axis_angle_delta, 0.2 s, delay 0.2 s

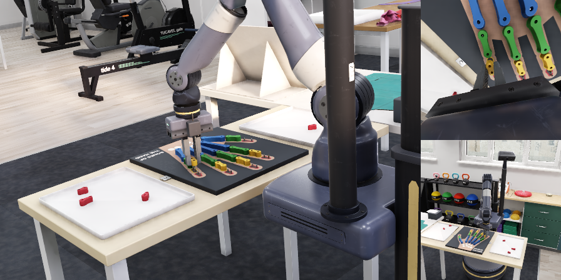R 440 144 846, 0 0 -100, -30 -95 0, 15. Base. Camera -728 968 1375, 75 -57 -32, -63 -77 -10

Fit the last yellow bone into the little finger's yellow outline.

position: 0.0 -0.1 -0.9; gripper: 0.0
base: 0.0 0.0 0.0
